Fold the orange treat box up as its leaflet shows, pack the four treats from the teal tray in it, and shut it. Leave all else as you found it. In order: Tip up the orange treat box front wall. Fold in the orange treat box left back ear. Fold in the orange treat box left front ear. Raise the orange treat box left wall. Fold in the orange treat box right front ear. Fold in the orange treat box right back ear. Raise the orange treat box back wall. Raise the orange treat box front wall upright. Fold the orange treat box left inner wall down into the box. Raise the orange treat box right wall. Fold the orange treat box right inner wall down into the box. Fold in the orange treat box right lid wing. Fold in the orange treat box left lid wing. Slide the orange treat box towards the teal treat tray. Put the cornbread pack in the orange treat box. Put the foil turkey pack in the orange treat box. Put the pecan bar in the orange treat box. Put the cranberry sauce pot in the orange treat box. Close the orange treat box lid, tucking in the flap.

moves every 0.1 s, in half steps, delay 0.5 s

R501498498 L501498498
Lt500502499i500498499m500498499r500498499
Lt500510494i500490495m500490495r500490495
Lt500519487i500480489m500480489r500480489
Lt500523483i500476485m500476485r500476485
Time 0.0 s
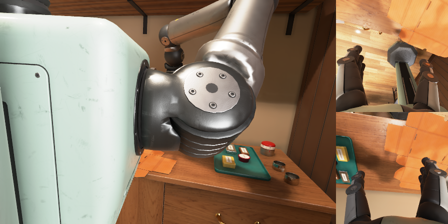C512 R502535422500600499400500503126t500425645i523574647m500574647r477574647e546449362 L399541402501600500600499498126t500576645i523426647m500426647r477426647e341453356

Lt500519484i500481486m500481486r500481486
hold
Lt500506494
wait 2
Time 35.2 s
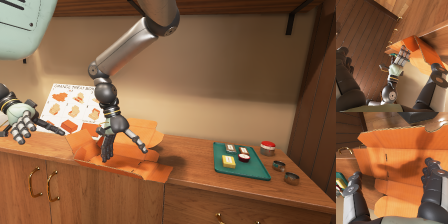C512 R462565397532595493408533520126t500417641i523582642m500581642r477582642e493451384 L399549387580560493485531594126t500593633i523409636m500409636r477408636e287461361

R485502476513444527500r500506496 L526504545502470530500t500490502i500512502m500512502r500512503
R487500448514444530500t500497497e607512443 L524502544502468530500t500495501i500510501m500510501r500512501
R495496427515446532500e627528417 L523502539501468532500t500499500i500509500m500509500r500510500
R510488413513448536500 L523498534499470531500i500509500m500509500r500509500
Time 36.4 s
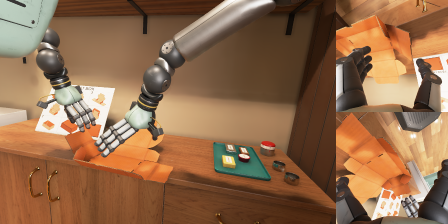C512 R472552375459590516442487420126t500398625i523603628m500602629r477602629e558446333 L415545410519595524417503556098t500565645i523449646m500449646r477448646e331457400

R533542429491456543500e486536544 L551532497484482505500t500488500i500512500m500512500r500512500e575520499
R516560427492468532500e482552547 L541540499487486502500t500488500i500512500m500512500r500512500
R498576431494480520500 L530544498490490502500t500489500i500505500m500505500r500510500
R486570445495490509500 L517544498t500489500i500505500m500505500r500505500
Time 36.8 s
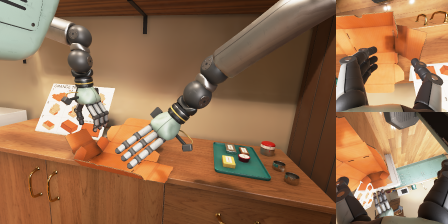C512 R482553362430571495482476405126t500398625i523603629m500602629r477602629e564453314 L428547410504599511407500536073t500553645i523462646m500462646r477461647e358448407

R485552468 L507540499t500489500i500504500m500504500r500503500
R490528485 L503540499t500488500i500503500m500503500r500502500
R494508495 L502540501t500495500i500501500m500501500r500501500
L499540502t500493498i500504499m500504499r500505499
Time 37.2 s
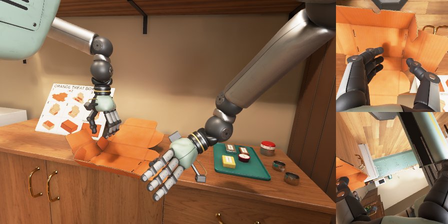C512 R487566346418551473512469406126t500398625i523603629m500602629r477602629e560464322 L438556410500600500403500526047t500540645i523475647m500475647r477475647e371453406

L500540500t500499500i500501500m500501500r500501500
L501540498t500496500
L501538498t500499500i500500501m500500501r500499500
L500534500t500491498i500504499m500504499r500504499
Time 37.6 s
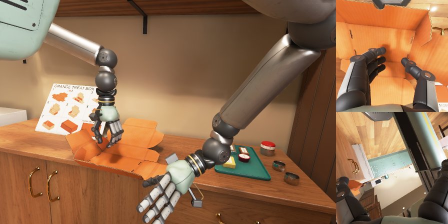C512 R485573342418549471514469406126t500398625i523603629m500602629r477602629e558468324 L439565410500600500403500525033t500529645i523478647m500478647r477478647e375459405

L498530499t500500501i500499500m500499500r500499500
L498524499t500500501i500499500m500499500r500499500
L498518499t500501501i500497501m500497501r500497501
L496512498500498500500
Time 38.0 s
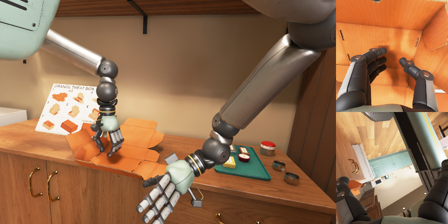C512 R485573342418550472514469406126t500398625i523603629m500602629r477602629e558468324 L440574410500600500403500525029t500526645i523479647m500479647r477480646e377465404

L496512498
hold
L496514498t500499500
Li500497501m500498501
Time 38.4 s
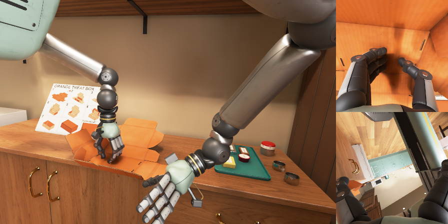C512 R485573342418550472514469406126t500398625i523603629m500602629r477602629e558468324 L440580411500600500403499525026t500524645i523480646m500480646r477480646e378468403

Lm500497501r500498501
hold
hold
R499498502 Lt500498501i500496501r500497501
R498498504 Lm500496501
R496498503
Li500496501
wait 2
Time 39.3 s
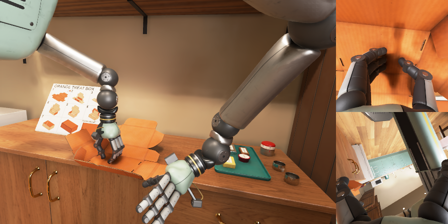C512 R485573342418550472514469406126t500398625i523603629m500602629r477602629e558468324 L440580411500600500403500525026t500524645i523480646m500480646r477480646e378469403

R484498505500498500500
R469498511500496500500
R462498516500494500500 Lm500496501
R465492520
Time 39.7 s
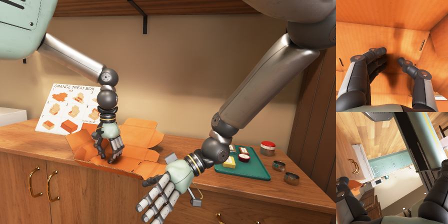C512 R484573342418550472514469406126t500398625i523603629m500602629r477602629e558468324 L440580411499600501403499525026t500523645i523479646m500479646r477479646e378469402

R484478530500498500500
R503466542 Lt500500501
R498462551 Lt500501500
R480464551 Lr500498501
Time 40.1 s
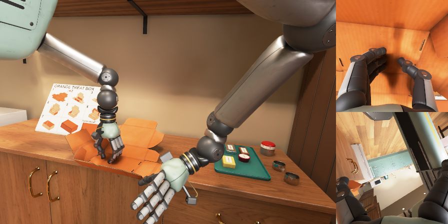C512 R479573344419550469516469406126t500398625i523603629m500602629r477602629e557470328 L440580411499600501403499525026t500523645i523479646m500479646r477479646e378469403

R460472542 Lr500498502
R443484531 Li500496502m500496502
R436502510 Lr500497502
R438514493t500499500e483520525 L497514496498500499500
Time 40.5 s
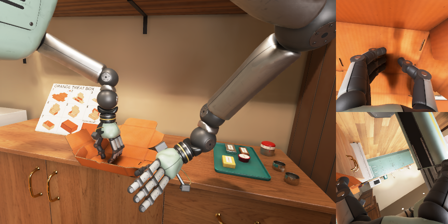C512 R478567353419550469517469407126t500398625i523603629m500602629r477602629e556468331 L440580411499600501403499525026t500523645i523479646m500479646r477478646e378469402

R455518488e486514518
R472516490t500499500e489518508
R494506508e492506511 Li500495501
R509492530e493494517 L497514496r500496501
